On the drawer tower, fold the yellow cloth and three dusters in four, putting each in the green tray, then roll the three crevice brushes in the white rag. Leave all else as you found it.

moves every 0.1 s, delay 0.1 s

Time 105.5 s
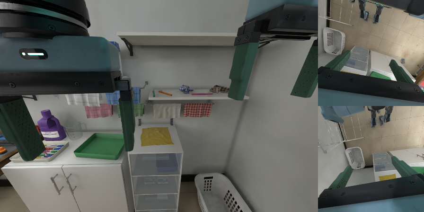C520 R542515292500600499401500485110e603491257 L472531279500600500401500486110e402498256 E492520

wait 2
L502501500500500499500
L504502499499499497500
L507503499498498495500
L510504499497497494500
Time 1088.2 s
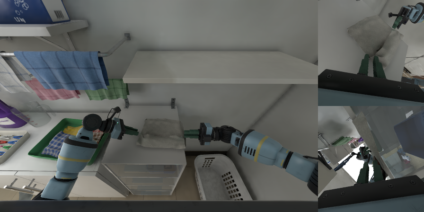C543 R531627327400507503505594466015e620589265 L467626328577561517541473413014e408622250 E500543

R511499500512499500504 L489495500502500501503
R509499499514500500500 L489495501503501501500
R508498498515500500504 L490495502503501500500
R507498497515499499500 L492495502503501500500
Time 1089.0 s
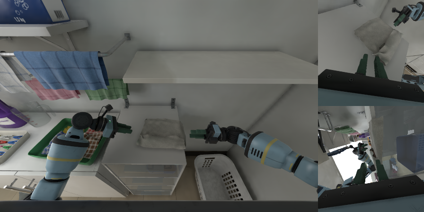C543 R538626326400506504506600504031e623589261 L460622329576561521540481411020e403620249 E500543

R501498497515499500500 L494497501503500501500
R500499497515500500500 L495498501
R500498497514500499505 L495498502501500501503
R500498497514500499500 L495498502501500501500
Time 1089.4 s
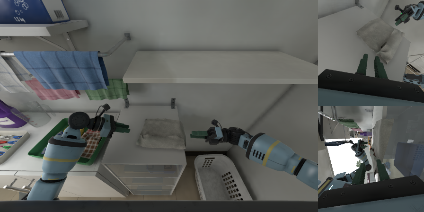C543 R539625325400505505506596526036e623590259 L457620329575562523541484410020e402620249 E500543

R500499496515500500500 L495498501502500501500
R500499495515500500500 L496498501
R500498495515499500505 L496498501501499501500
R500499495514499499500 L496499502501499501500
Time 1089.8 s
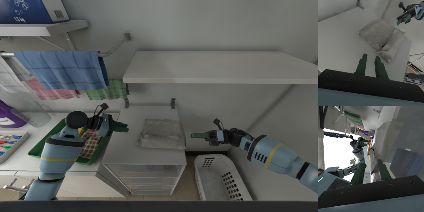C543 R539624323400504506506588547041e624591256 L455620330574562525541487410023e401619249 E500543

R500499495514500499500 L496499502501499501503
R500499495515500500500 L496499501502500501500
R500499495515500500505 L497498501502500502503
R500499495515500500500 L497499501
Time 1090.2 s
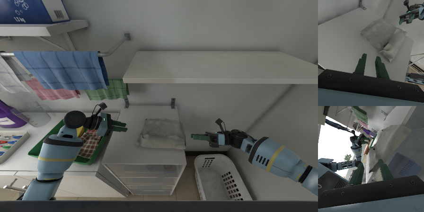C543 R539624321400503506506576565046e625592254 L453619330573563527542489410026e400619249 E500543

R500499495514500499500 L497499502501499501500
R500500495514499499500 L497499502501499501500
R500500496515499500504 L498499502501500501500
R500500496515500500500 L498499502502500501503
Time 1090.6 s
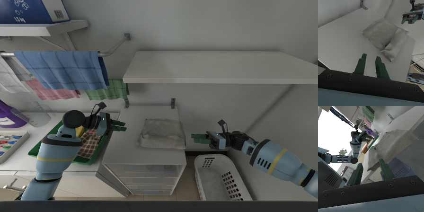C543 R539623319400503506506560580050e625593251 L452618331572564528543492410026e399618249 E500543

R500500496514500499500 L498499502502499501500
R498500496514500499500 L498499501501499502500
R497500497514500500504e500502497 L499499502501499502500
R496500497515500500500 L499499503501498502500
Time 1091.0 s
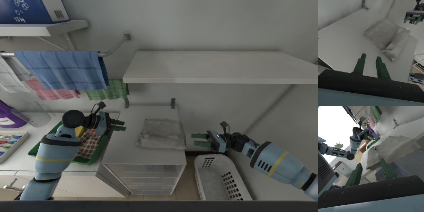C543 R538623317400502506506541591054e625595249 L451618332570565530544494410029e398618249 E500543

R495500497515500499500 L499499503501498501500
R493500496515500499500 L499499502501499501500
R492500497514500499503 L498499502502499502500
R493500497513500499500 L499499502
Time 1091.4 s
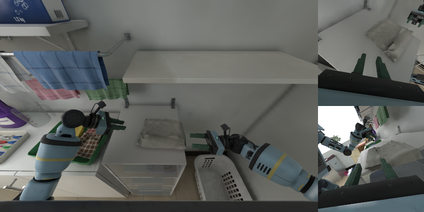C543 R536623315400501507507519598057e625596248 L451618333568566533546497411029e398618249 E500543

R494500498513500500500 L499500502501499501500
R495501498510500500500 L500500502501499501500
R496501499507501500500 L500500502501499501500
R498500499504501500500 L500500501500499501500
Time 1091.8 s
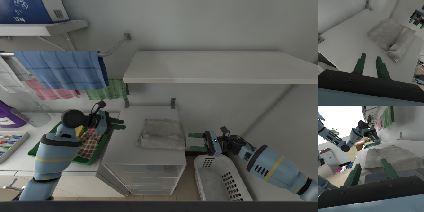C543 R534623315400500507507503600057e623599247 L451617334566566535547500412029e398618249 E500543

hold
R500500500
hold
R499500500
R496500500
R493500500500499500503
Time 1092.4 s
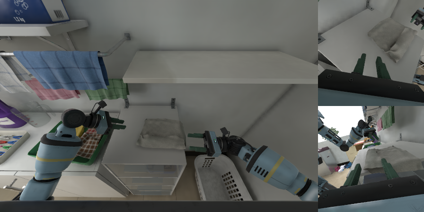C543 R533623314400500508508500600057e623599246 L451618334565567535548500412029e398618249 E500543

R489500501
R486501502
R483500501
R481500501
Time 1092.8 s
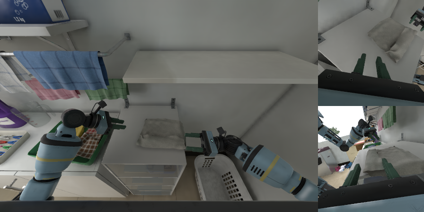C543 R529624315400500507507500600060e621601248 L450618334565567535548500412029e398618249 E500543

R481500502
R481501502
R482501501
R482500501
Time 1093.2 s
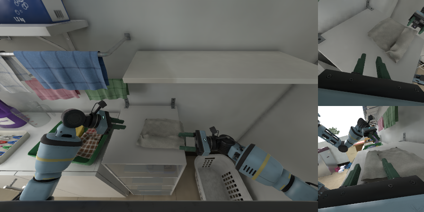C543 R521624315400500507507500600060e617604250 L450618334565567535548500412029e398618249 E500543

R483500502
R484501502e494501509
R487501501500500499500e496500507
R491500501
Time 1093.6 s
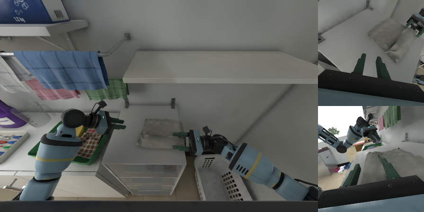C543 R513624316400500507507500600060e614605253 L450618334565567535548500412029e398618249 E500543

R495500500
hold
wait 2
R500501500
R500502500
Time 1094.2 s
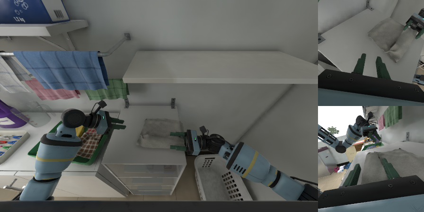C543 R510624316400500507507500600060e613606254 L450617334565567535548500412029e398618249 E500543

R500503500
R501504500
R501504500
R500504500
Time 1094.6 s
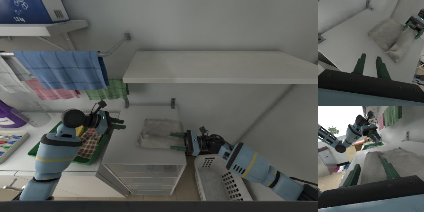C543 R511625316400500507507500600060e612606254 L450617334565567535548500412029e398618249 E500543

R500505500
R500505500
R500504500
R500504500
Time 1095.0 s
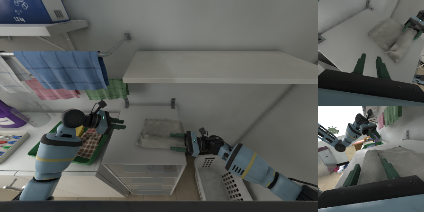C543 R511627316400500507507500600060e612607254 L450617334565567535548500412029e398618249 E500543

R500504500
hold
R500501500
hold
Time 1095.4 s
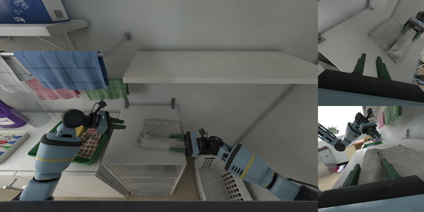C543 R511629316400500507507500600060e611608254 L450617334565567535548500412029e398618249 E500543

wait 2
R500500500500501501490
R500501500500501501490
R500501500500500500490
hold
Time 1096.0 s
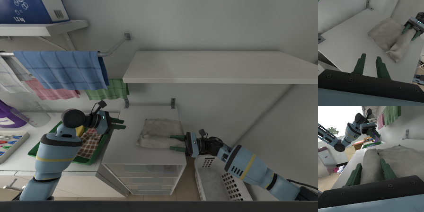C543 R511629316400499508508500600050e611608253 L450617334565567535548500412029e398618249 E500543

hold
R500500500500500500492
hold
R500500500500500500492
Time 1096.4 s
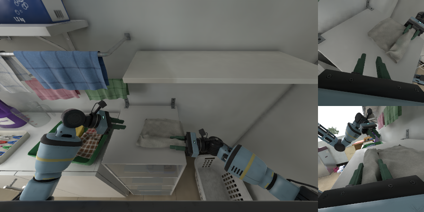C543 R511629316400500507507500600039e611608253 L450617334565567535548500412029e398618249 E500543

hold
R500500500500500500490
hold
hold
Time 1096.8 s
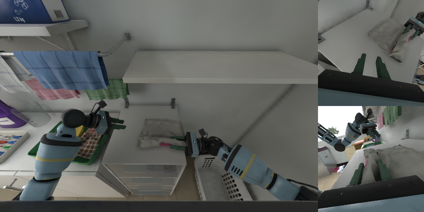C543 R511629316400500507507500600037e611608253 L450617334565567535548500412029e398618249 E500543

hold
hold
hold
R500497501492500501500
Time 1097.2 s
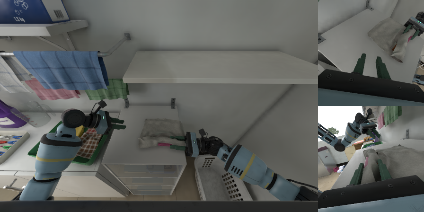C543 R511629316400500507507500600037e611608253 L450617334565567535548500412029e398618249 E500543

R500494502485500501500
R500492503482500501500
R500492502481500502500
R501493502481500502500
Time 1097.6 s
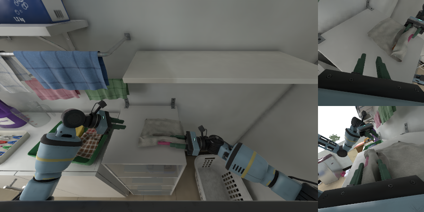C543 R511626317400500507507522597037e612606255 L450617334565567535548500412029e398618249 E500543

R501494503481500502500
R500494503481500502500
R500494503481500502500
R500494504481500502500
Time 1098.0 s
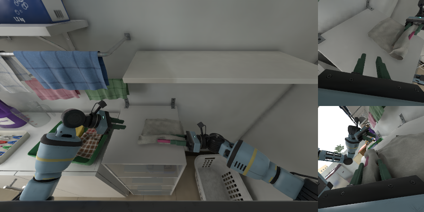C543 R511624318400500507506549587037e614603257 L450617334565567535548500412029e398618249 E500543

R501495504481500502500e504490508
R501495504481500501500
R500496505482500501500
R500496505481500502500 L500500500
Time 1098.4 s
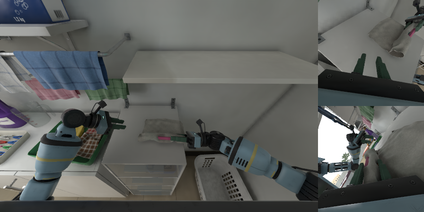C543 R511622320400501507505571570037e615599261 L450617334565567535548500412029e398618249 E500543

R500497504481500502500
R501497505481500502500
R500498505481500502500
R500498505481500502500
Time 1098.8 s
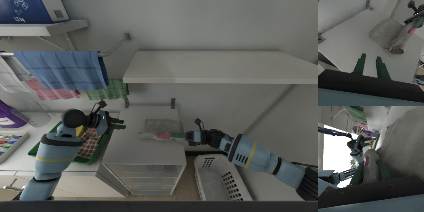C543 R511621322400500507504588547037e615597263 L451617334565567535548500412029e398618249 E500543

R500499504481500502500
R501500505482500502500
R501500505482500501500
R500499505481500501500
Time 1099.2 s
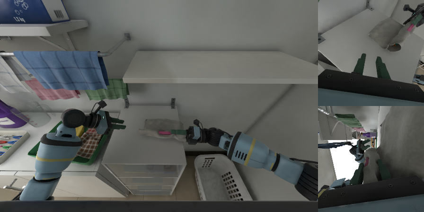C543 R511620324400500507502598520037e615595266 L451617334565567535548500412029e398618249 E500543

R500500505481500502500
R500500505481500502500
R500500505481500502500
R500499505481501502500
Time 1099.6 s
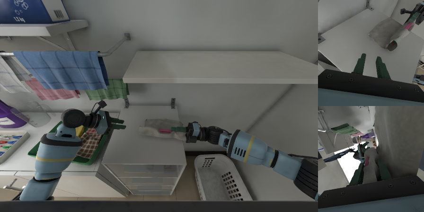C543 R511620326400500507500600492037e615593268 L451617334565567535548500412029e398618249 E500543

R500500504482500502500
R500500505482500501500
R500501505481500501500e498492508
R500501505481500502500e498493508
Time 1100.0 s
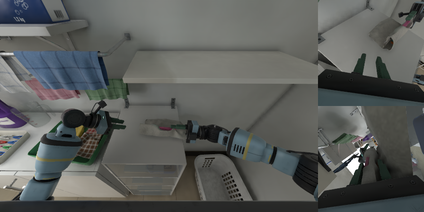C543 R511620328400501507498593464037e614591271 L451617334565567535548500412029e398618249 E500543

R501501505481500502500
R501503505481500502500
R500502505481500502500
R500503504482500502500
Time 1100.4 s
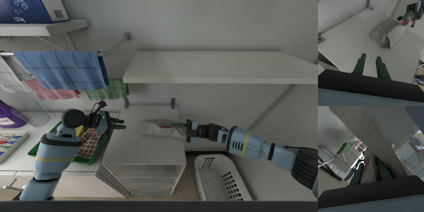C543 R511621330400500507496579439037e613588274 L451617334565567535548500412029e398618249 E500543

R500504504482500502500
R500504504481500502500
R500504504481500501500
R500504504481500501500
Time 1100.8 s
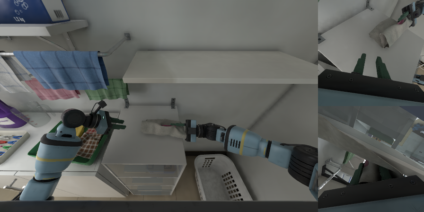C543 R511623332400500507495559419037e611587276 L451617334565567535548500412029e398618249 E500543

R501506503481500502500
R501506503482500502500
R500505503481500502500
R500505503481500502500
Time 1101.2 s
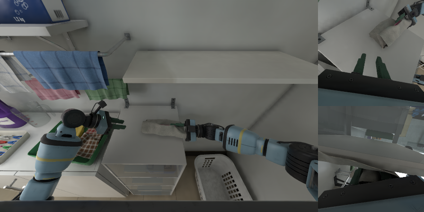C543 R512625333400500507494534406037e610587278 L450617334565567535548500412029e398618249 E500543

R500507502481500502500
R500507502482500502500
R500505501483500501500
R500503501489500501500
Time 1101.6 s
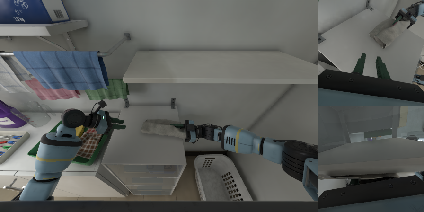C543 R512628334400500507493507400037e608587279 L450617334565567535548500412029e398618249 E500543

R500501501
R500501500500500500500
hold
hold
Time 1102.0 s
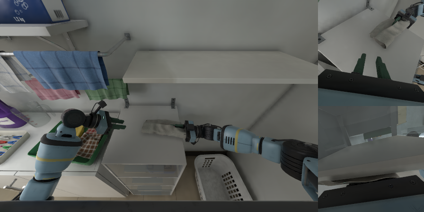C543 R512628334400500507493500400037e607587280 L450617334565567535548500412029e398618249 E500543

hold
hold
hold
hold
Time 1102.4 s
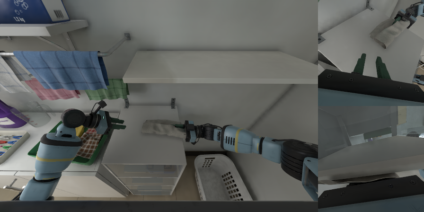C543 R512628334400500507493500400037e607586280 L450617334565567535548500412029e398618249 E500543

hold
hold
hold
hold
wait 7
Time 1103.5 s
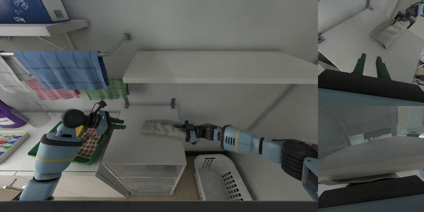C543 R512628334400500507493501400037e607586280 L451617334565567535548500412029e398618249 E500543

hold
hold
hold
hold
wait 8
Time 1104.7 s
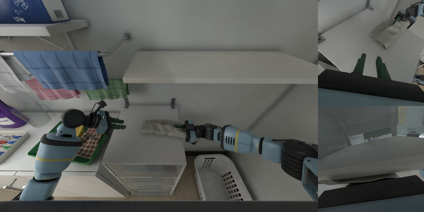C543 R512628334400500507493501400037e607586280 L451617334565567535548500412029e398618249 E500543

hold
hold
hold
hold
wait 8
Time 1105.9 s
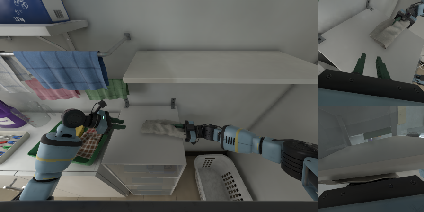C543 R512628334400500507493501400037e607586280 L451617334565567535548500412029e398618249 E500543

hold
hold
hold
hold
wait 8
